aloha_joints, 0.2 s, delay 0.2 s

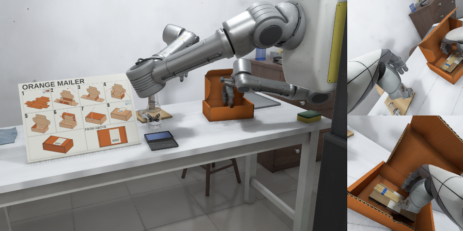R joints 38 6 -62 96 -9 -99 80, 591 59 819, 14 -3 -99, 97 -21 14, 31, tips 15 27 134, 25 75 135, 7 74 135, -11 75 132. L joints 30 60 -26 124 56 -69 24, 615 280 968, 7 -5 -100, -87 49 -8, 49, tips 13 -18 134, 25 -83 135, 7 -83 135, -11 -84 131. Torso joints 719. Base. Camera -699 803 1263, 89 -32 -32, -35 -94 -3
[0.520, 1.052, -0.449, 2.156, 0.977, -1.196, 0.426, 0.47, 0.013, -0.018, 0.134, 0.025, -0.083, 0.135, 0.007, -0.083, 0.135, -0.011, -0.084, 0.131, 0.657, 0.106, -1.075, 1.675, -0.159, -1.731, 1.400, 0.30, 0.015, 0.027, 0.134, 0.025, 0.075, 0.135, 0.007, 0.074, 0.135, -0.011, 0.075, 0.132, 0.719, 0.000, 0.000, 0.000]

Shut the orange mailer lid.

[0.693, 0.985, -0.535, 2.071, 0.994, -1.364, 0.527, 0.37, 0.014, -0.023, 0.134, 0.025, -0.077, 0.135, 0.007, -0.076, 0.135, -0.011, -0.077, 0.131, 0.677, 0.108, -1.193, 1.837, -0.324, -1.895, 1.396, 0.31, 0.015, 0.027, 0.134, 0.025, 0.075, 0.135, 0.007, 0.075, 0.135, -0.011, 0.075, 0.132, 0.719, 0.000, 0.000, 0.000]
